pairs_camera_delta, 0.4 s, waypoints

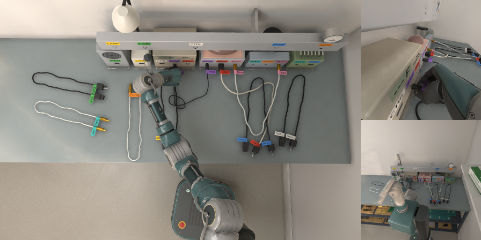R -25 -235 1277, 10 -39 91, 99 1 -10, 2, tips 19 34 124, 17 58 126, 7 45 62, -10 43 56, -22 42 51. Base. Camera 2125, 0 -13 -99

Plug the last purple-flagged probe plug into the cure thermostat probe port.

position x=+0 y=-1 z=+0 rotation rx=+0.1 ry=+0.0 rz=+0.0 grip=+4 thumb thumb_x=+0 thumb_y=-3 thumb_z=+0 index index_x=-2 index_y=+3 index_z=+0 middle middle_x=+0 middle_y=+0 middle_z=+0 ring ring_x=+0 ring_y=+0 ring_z=+0 little little_x=+0 little_y=+0 little_z=+0 | base forward=+0 left=+0 turn_left=+0.0
